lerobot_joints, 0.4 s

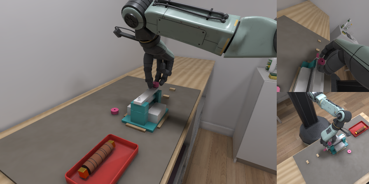R joints -1 44 59 -37 -110 96, 716 -115 127, 0 1 -100, -27 -96 -1, 32, tips 19 30 148, 31 81 149, 8 82 149, -13 51 69. Torso joints 691. Camera 521 415 334, 41 -82 -41, -89 -46 2
{"j1.pos": -0.6, "j2.pos": 44.0, "j3.pos": 58.6, "j4.pos": -37.4, "j5.pos": -110.0, "j6.pos": 95.5, "grip.pos": 28, "thumb_x.pos": 18.9, "thumb_y.pos": 30.3, "thumb_z.pos": 148.5, "index_x.pos": 30.6, "index_y.pos": 81.2, "index_z.pos": 149.5, "middle_x.pos": 7.8, "middle_y.pos": 81.8, "middle_z.pos": 149.4, "ring_x.pos": -13.4, "ring_y.pos": 51.3, "ring_z.pos": 69.5, "t1.pos": 691.2}

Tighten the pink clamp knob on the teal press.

{"j1.pos": 0.6, "j2.pos": 32.1, "j3.pos": 80.1, "j4.pos": -34.7, "j5.pos": -97.0, "j6.pos": 61.4, "grip.pos": 29, "thumb_x.pos": 19.0, "thumb_y.pos": 30.0, "thumb_z.pos": 148.5, "index_x.pos": 30.6, "index_y.pos": 82.3, "index_z.pos": 149.5, "middle_x.pos": 7.8, "middle_y.pos": 82.7, "middle_z.pos": 149.4, "ring_x.pos": -13.3, "ring_y.pos": 48.8, "ring_z.pos": 78.6, "t1.pos": 691.2}
